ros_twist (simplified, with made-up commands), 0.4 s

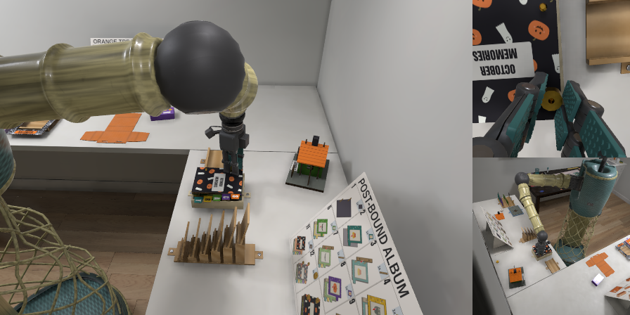R 697 -344 939, 0 0 -100, 92 38 0, 21. Base. Camera 178 -928 1603, 52 58 -63, 73 -68 -1

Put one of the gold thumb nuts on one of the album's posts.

twist: {linear: {x: 0.000, y: 0.001, z: 0.000}, angular: {x: 0.00, y: 0.00, z: -1.90}}
gripper: {position: 0.018}
cmd_vel: {linear: {x: 0.000, y: 0.000}, angular: {z: 0.000}}
